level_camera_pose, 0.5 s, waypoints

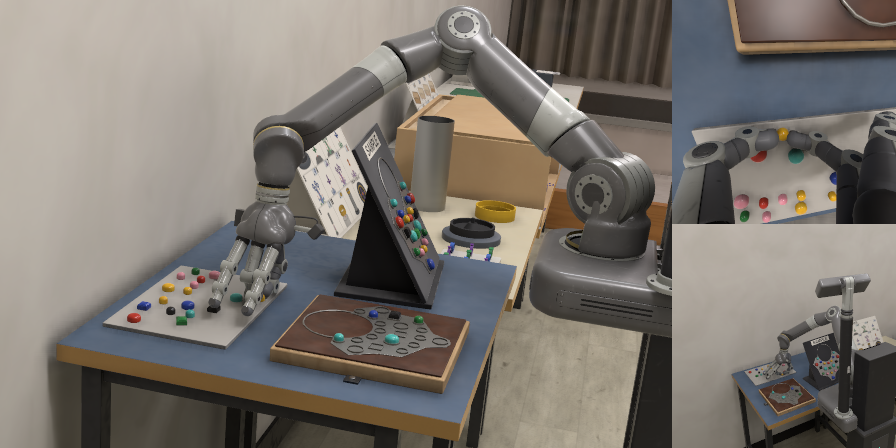R -86 670 1723, -5 99 -13, -36 -14 -92, 9, tips 0 -19 158, 30 119 162, 0 14 160, -30 122 159. Camera 1525, 2 29 96, 100 -8 0
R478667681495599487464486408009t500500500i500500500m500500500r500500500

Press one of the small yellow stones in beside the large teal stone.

R484658676494599487459486410000t500501499i500497502m500498499r500490508
